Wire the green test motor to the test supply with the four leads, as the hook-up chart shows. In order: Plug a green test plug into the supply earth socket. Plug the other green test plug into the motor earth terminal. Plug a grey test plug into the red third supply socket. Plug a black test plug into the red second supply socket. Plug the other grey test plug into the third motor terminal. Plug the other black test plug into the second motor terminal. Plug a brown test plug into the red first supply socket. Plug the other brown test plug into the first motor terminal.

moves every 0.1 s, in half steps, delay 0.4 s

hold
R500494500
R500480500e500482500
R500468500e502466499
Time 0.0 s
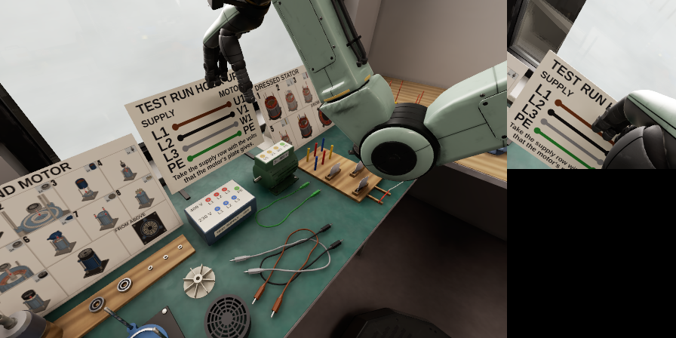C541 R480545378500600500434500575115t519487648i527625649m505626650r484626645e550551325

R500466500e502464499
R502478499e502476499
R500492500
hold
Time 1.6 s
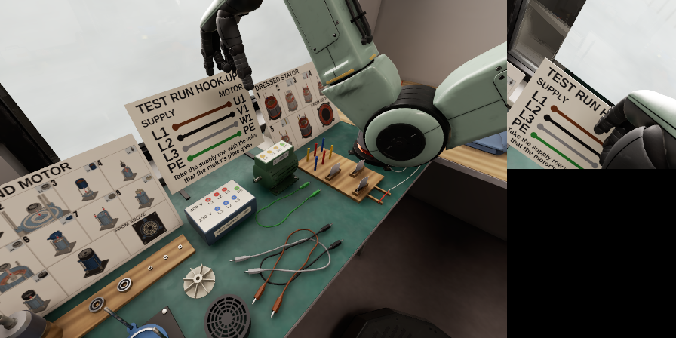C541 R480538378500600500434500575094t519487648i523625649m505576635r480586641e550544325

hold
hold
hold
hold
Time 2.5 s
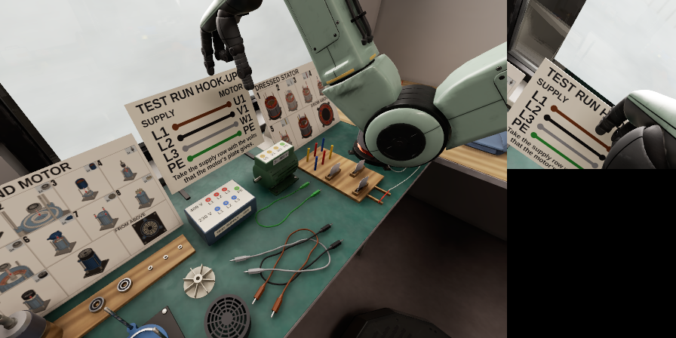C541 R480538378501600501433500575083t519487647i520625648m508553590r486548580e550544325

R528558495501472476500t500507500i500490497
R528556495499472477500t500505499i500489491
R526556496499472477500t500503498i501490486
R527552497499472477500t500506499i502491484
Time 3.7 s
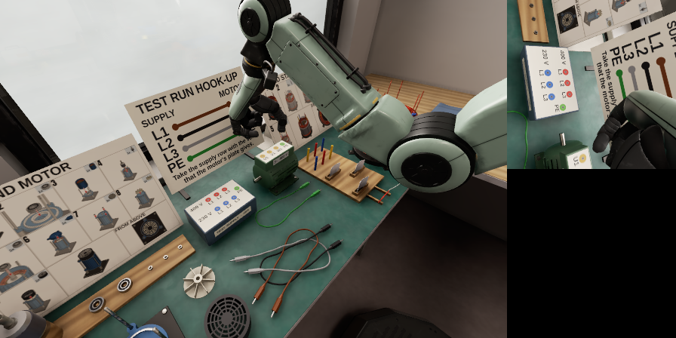C541 R500576376548586518413544521031t520517640i523581630m508552590r486548580e560553320

R524540496493470483500t500507500
R523540499491470484500t500503500
R523538499491468484500t500502500
R521536498491468484500t500503500
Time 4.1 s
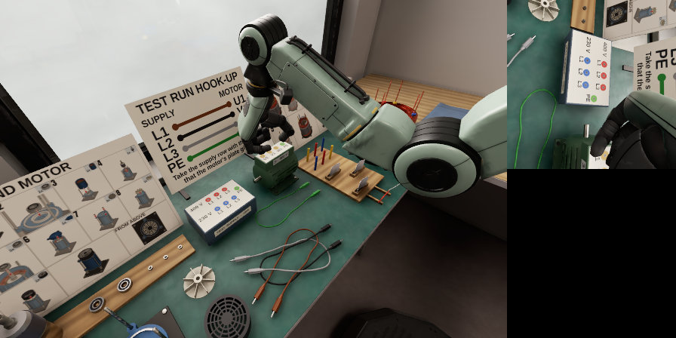C541 R506586376555579527418557498015t522530629i524576630m508552590r486548580e562555319

R521536498489470485500t501501499i500497499m500500499r500500499
R519534499488470487500t500501500i499500500m500500499
R520532501488468487500i500499500
R520532501488468487500t500501501i500502501m500500501
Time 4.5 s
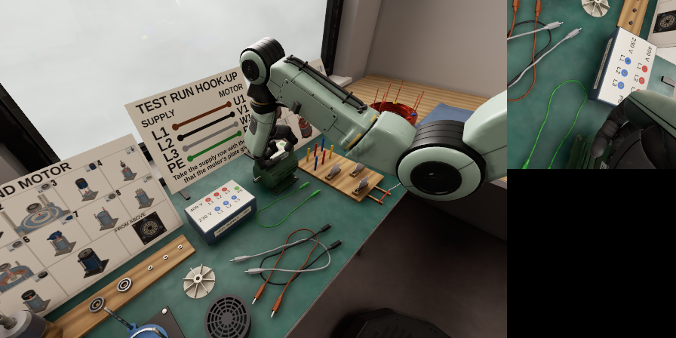C541 R512594376557574536429566475011t522534629i524575630m508552590r486548580e564556318

R517532499487470488500t500501500
R514532498487470488500
R515530500485468489500
R515528500485468489500
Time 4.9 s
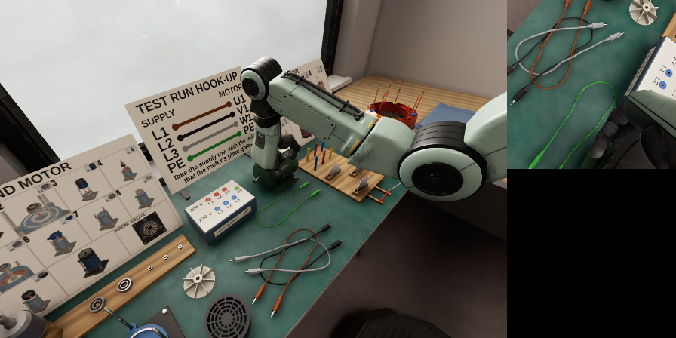C541 R516602376555571543446570454009t522536629i524574630m508552589r486548579e564556318

R514528498485470491500
R514528497484470492500
R513526499482470492500
R511524500482470492500
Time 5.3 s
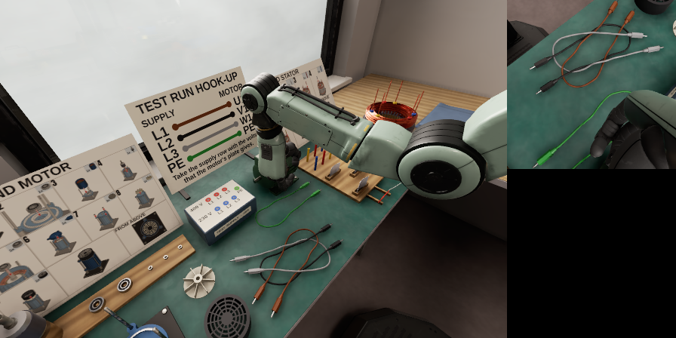C541 R519608376551571548463568437008t522537629i524576631m508552590r486548579e564556319

R510524498482470492500
R510524498482470494500
R510522498481470495500
R510522498481470495500
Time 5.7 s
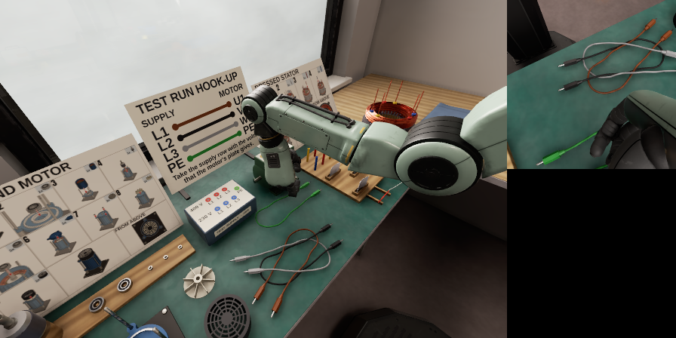C541 R522615376543575550487560421008t522537629i524576631m508552590r486548579e564555320

R507520497481472495500
R507520497479472496500
R507518497477472497500
R507516497478472498500
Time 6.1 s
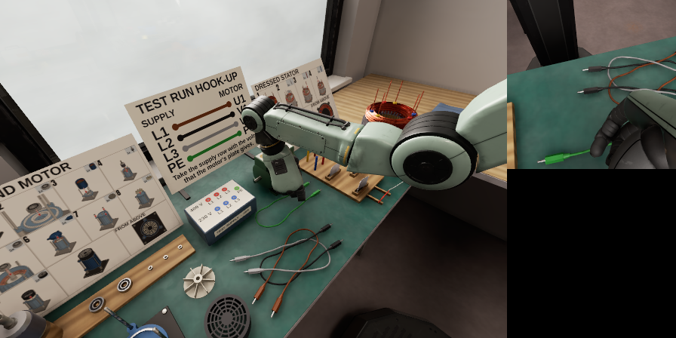C541 R524621376535580548510548413008t522537629i524576631m508552590r486548579e562554322

R507514495478472498500
R505512496478472498500
R505512496478474498500
R506512493476474499500
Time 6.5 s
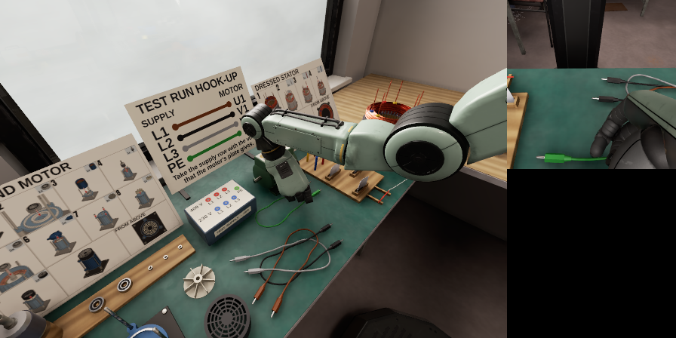C541 R525626375528587541532532411008t522537629i524576631m508552590r486548579e560551324

R504508494477476501500
R502504495485486500500
hold
hold
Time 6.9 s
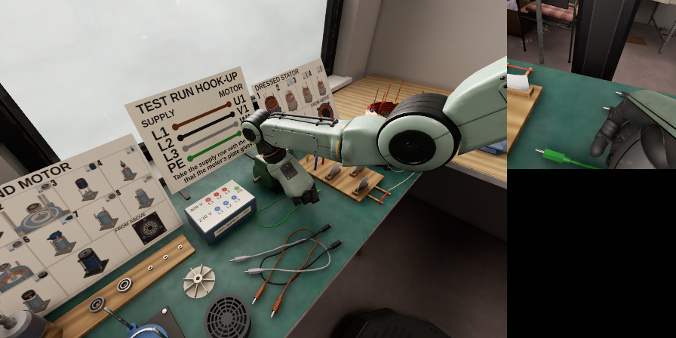C541 R526629373521593530551516415008t522537629i524576631m508552590r486548579e558549327

hold
R523508514
R546518527501504497500
R546522527501506497500
R532520519499504498500
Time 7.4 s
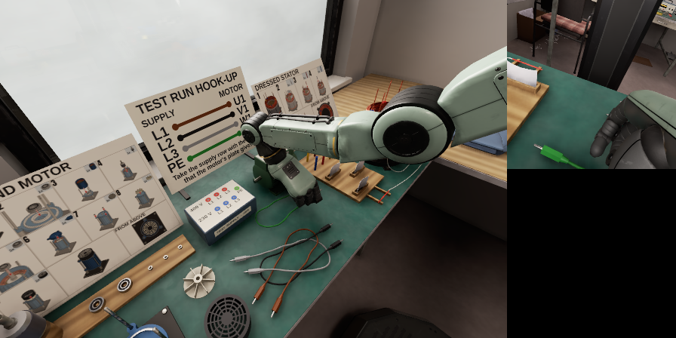C541 R527630372519595523558508419008t522537629i524576631m508552590r486548579e556546329

R519520509499504498500
R508518503t500501500i500498500
R503512501t500504500i500495500
R503506501t500504500i500495500
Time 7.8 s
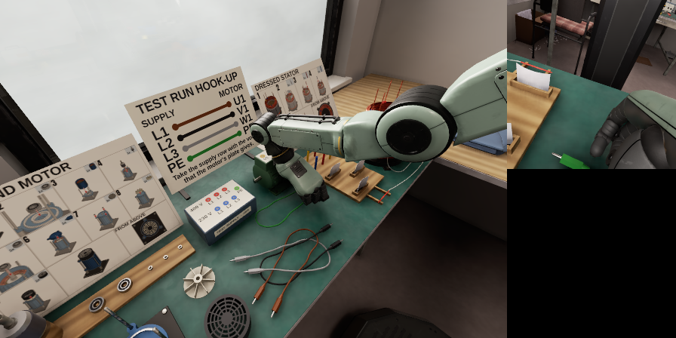C541 R534633376521595523556508418008t522537629i524576631m508552590r486548579e559547331

R501502502501500497500i501495500
R500502500503500497500t500502500i501495500
R500502500502500499500t500502500i501495500
R501502497498500501500t500503500i500495500
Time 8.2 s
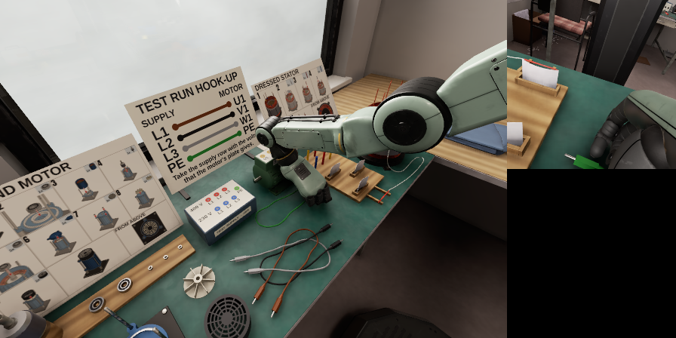C541 R537637378522595523555507417007t522537629i524575631m508552590r486548579e558545334

R500502500t499504500i500495500
R500502500498500501500t500501499i500498499m500500499
R500498500497504503500t500504497i501497497m500500497r500500497
R500494500498508505500t501506496i501495496m500499496
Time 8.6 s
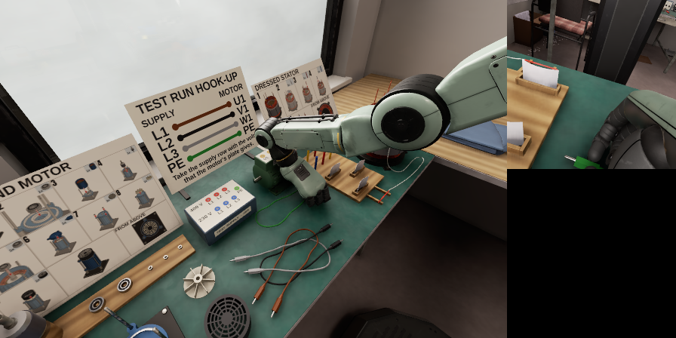C541 R537637378523594524555508417000t523541629i525568631m508552590r486548579e558544334

R498490501496518510500t501505497i501496497m500500496r501500496
R496488500493526516500t500502499i500498499m500500496r501500497
R494486500492528518500m500500496r500500497
R491484499492528518500m500500496r500501497
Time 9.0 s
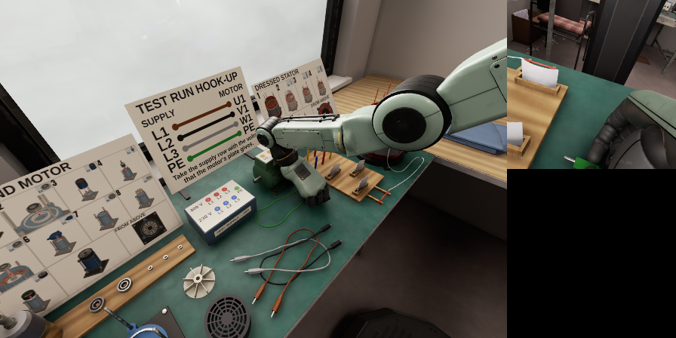C541 R537637378522595523555507417000t522541629i525566631m508552589r486548579e558544334

R486482497492528518500m500500497r500501497
R480480493492528518500t500503498i501497498m500501497r500501497
R473478492492530518500t500504498i501496498m500501497r500501497
R468478490492530518500m500501497
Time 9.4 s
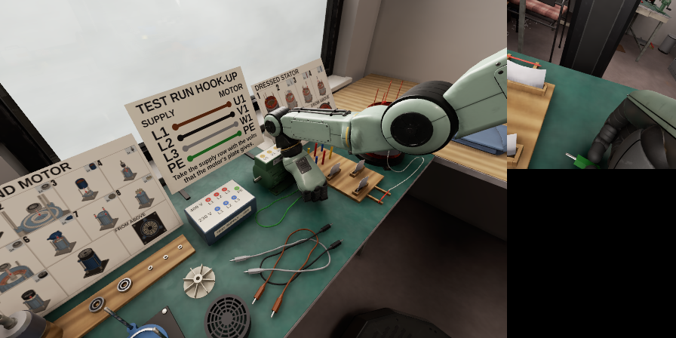C541 R535635377515598515538509408000t523542628i525566631m508552583r487548574e564547335

R463478489494528518500t500505498i500495498m500501497r500501498
R456478488494528518500r500501498
R453478485493528520500t500506498i501494497
R457480485492526518500r500501499
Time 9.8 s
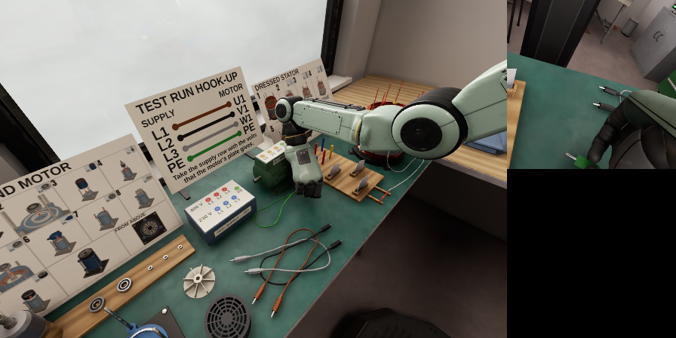C541 R530630376503600508515507401000t523542628i525566631m508553579r487550570e570550335

R475488491494516511500
R492498497498506505500
hold
R500500500t500504498i501496498
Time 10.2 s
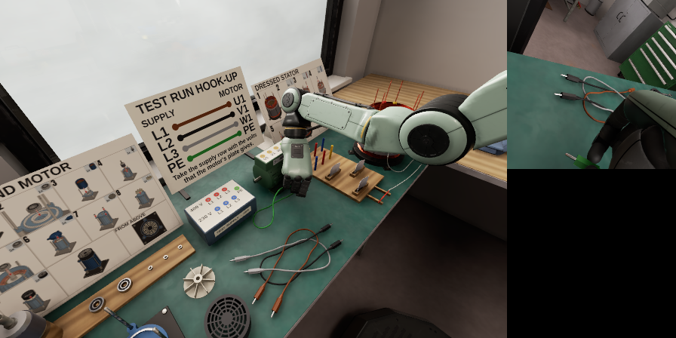C541 R520625373491600504492503400000t522542628i525566631m508554576r487551568e573553333

R498498501501502502500t500503499i501497499m500499502r500499502
R487488501508510508500m500499503r500499503
R476478499516520513500m500499503
R471476497519524516500i500497498m500500502r500499502
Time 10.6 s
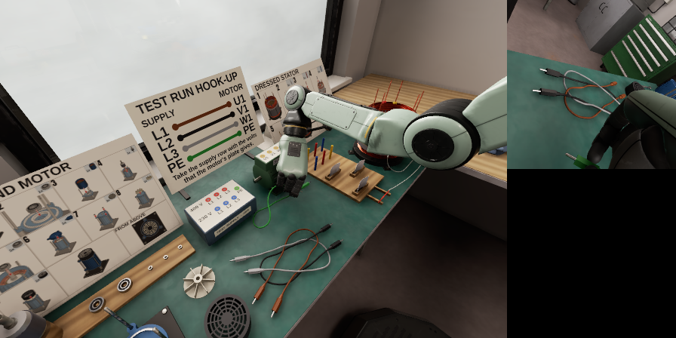C541 R517624371486599502484500401000t522542629i525566631m508554576r487552567e574554332

R470478495518526518500t500504498i500496498
R470478495518526518500
R468480496518526518500t500505498i501495497m500500498r500501498
R465482495518524518500m500501497
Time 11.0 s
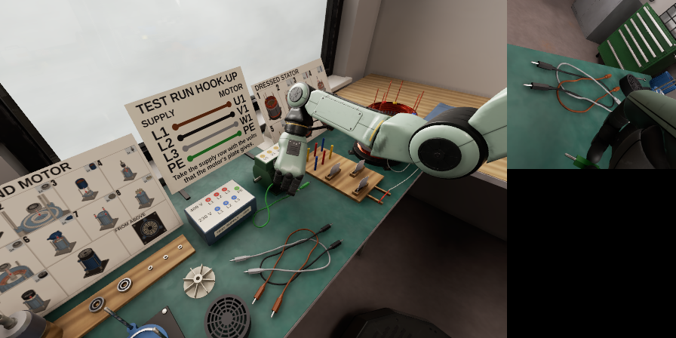C541 R514622372483598507479503402000t522542629i525566631m508553578r487551570e577558328

R467484494518524517500t500506497i501494496r500501498
R467486494518526518500r500501498
R465486493518526518500m500500499
R464486496520524518500i501494497
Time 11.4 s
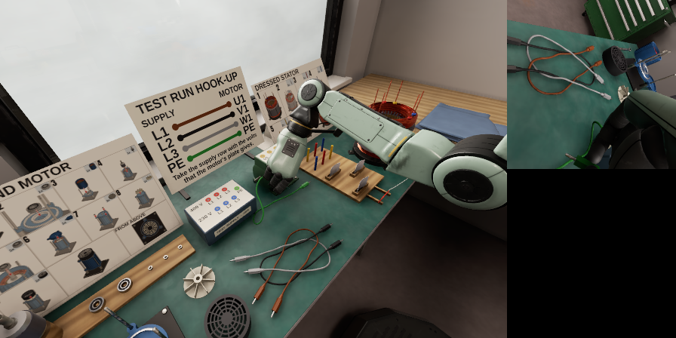C541 R506616372473592528456514411000t522542629i525566631m508553579r487550571e583564317

R464488496520524518500
R464490496518526518500
R462492496518526518500
R462494498520524518500
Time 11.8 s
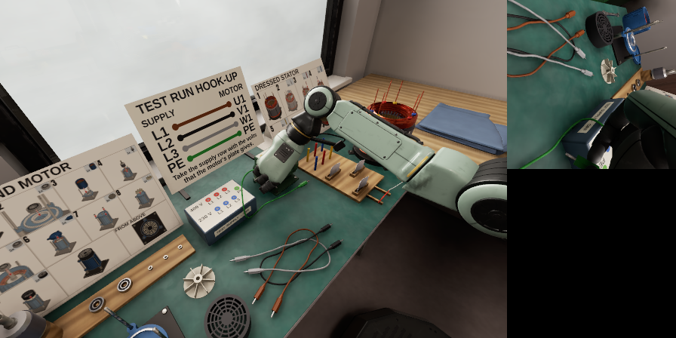C541 R498612371469583546437518424000t522542629i525566631m508554577r487552568e588568307

R463494500520524518500
R464498502520526518500
R463500504520526518500
R467502505519524516500
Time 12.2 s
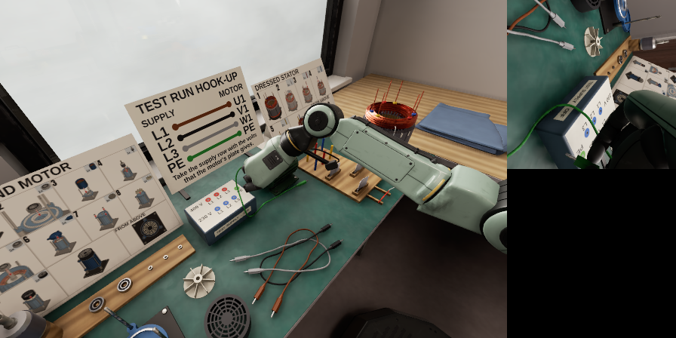C541 R490609371470572563421519441000t522542629i525566631m508554576r487552567e592570299

R473502507518522517500
R479502507517520515500
R485504506513516512500
R487504505513514510500
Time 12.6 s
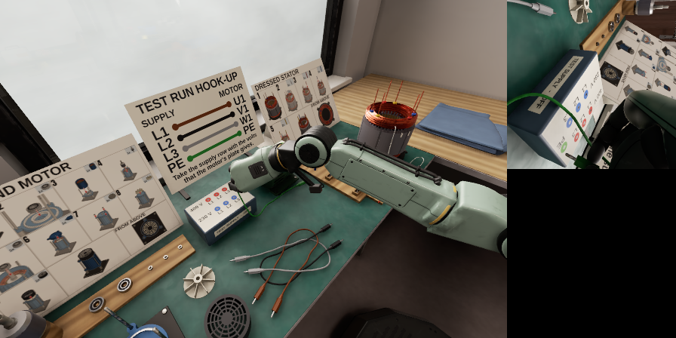C541 R482607373476558578409515461000t522542629i525566631m508554576r487552567e593571295

R488504507513516510500
R490504506511514511500t501505498i501495497
R492504506510514509500
R493502505510512509500t501504498i501496498
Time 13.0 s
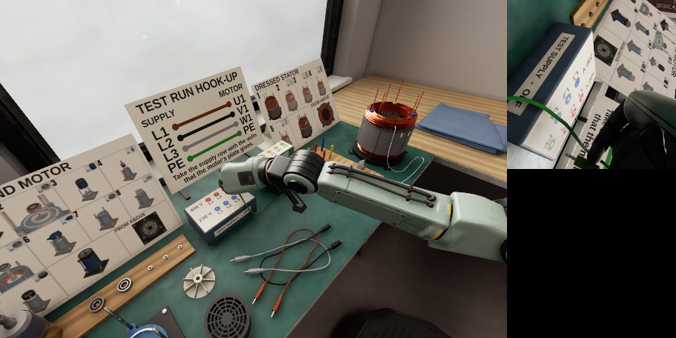C541 R477607375483546587403508477000t522542629i525566631m508554576r487552567e591571294

R494500502507508506500
Rt500503499i501497499m500500501r500499501
Rm500499502r500499502
Ri500497498m500499503r500499503
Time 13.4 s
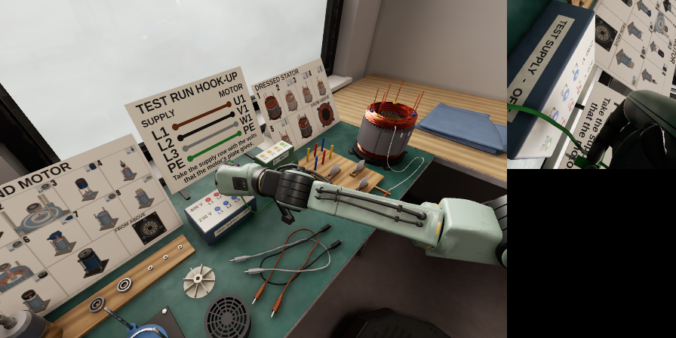C541 R475607376490537592401502489000t522542629i525566631m508554576r487552567e588571294

R503500501502500499500m500499503
R502508499508500499500r500499502
R500520496516500496500
R498524494518500497500
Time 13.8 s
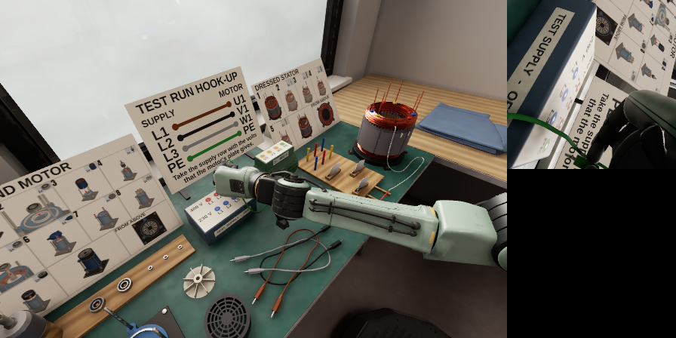C541 R474607376493534594400500492000t522542629i525566631m508554577r487551568e587570294

R498522494512500497500
R498518496
R500516500
R501514502
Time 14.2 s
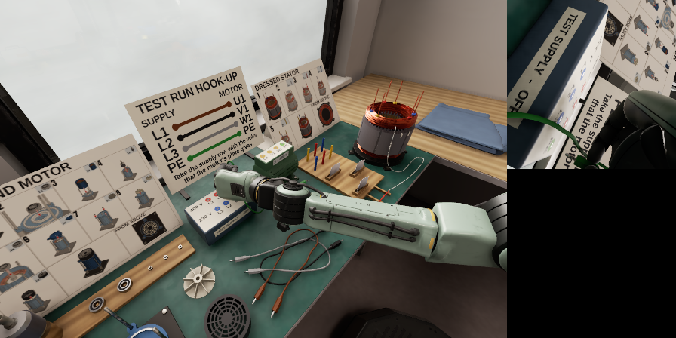C541 R475609376493528596400502492000t522542629i525566631m508553580r487550571e587570293

R503510501m500500501
hold
hold
R500502500t501504498i501495498m500501499
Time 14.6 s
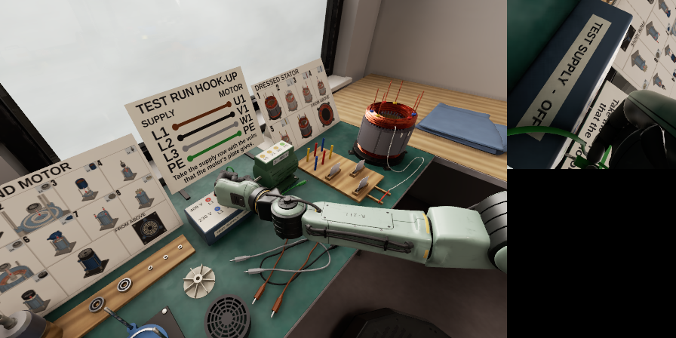C541 R474613376493523597400503492000t522542629i525566631m508553580r487550571e585570294

Rt501505498m500501498r500501499
Rt501507497i501493496r500501498
R501510502500504500500t502514493i503487492r500501499
R501518502500512500500t503521489i504480487
